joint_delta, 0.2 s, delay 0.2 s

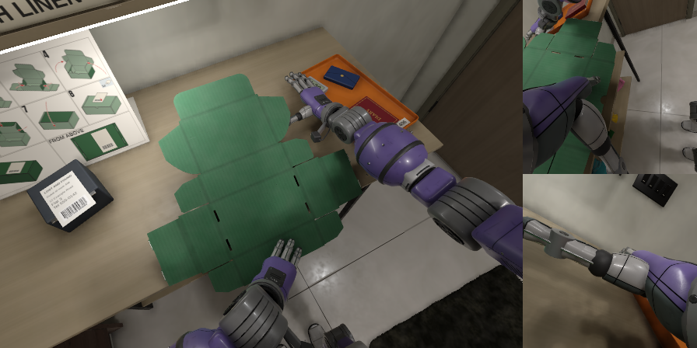R joints 47 19 -25 49 18 -16 20, 679 -247 886, 47 9 -88, 88 -8 47, 96, tips 123 8 36, 27 143 96, 5 153 102, -17 145 97. L joints 34 41 -63 130 31 -76 21, 262 50 893, -12 16 -98, -61 77 20, 96, tips 13 31 114, 27 -144 97, 4 -156 98, -17 -145 98. Torso joints 529. Base. Camera 235 90 1500, 43 -20 -88, -45 -89 -1

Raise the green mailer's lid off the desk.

R476438565541391458521500t500500500i500500500m500500500r500500500 L505491506514501475520500t500500500i501498497m501502503r498496496 B500500500
